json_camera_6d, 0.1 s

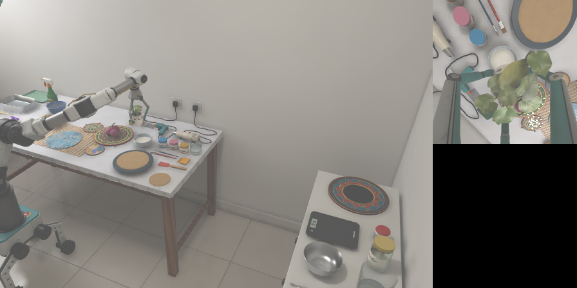R -492 -158 2200, -1 85 53, -99 6 -11, 67, tips 0 -35 199, 39 23 199, -33 20 199. Base. Camera 1160, 1 -85 -52
{"arm": {"position": [-0.492, -0.158, 2.200], "rotation": [0.127, 0.524, -0.842, -0.992, 0.056, -0.115], "gripper": 0.067, "thumb": [0.000, -0.035, 0.199], "index": [0.039, 0.023, 0.199], "middle": [-0.033, 0.020, 0.199]}, "base": [0.000, 0.000, 0.000]}

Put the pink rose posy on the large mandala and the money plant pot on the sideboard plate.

{"arm": {"position": [-0.492, -0.159, 2.199], "rotation": [0.127, 0.524, -0.842, -0.992, 0.056, -0.115], "gripper": 0.052, "thumb": [0.000, -0.022, 0.197], "index": [0.015, 0.012, 0.195], "middle": [-0.009, 0.009, 0.193]}, "base": [-0.001, -0.058, 0.000]}
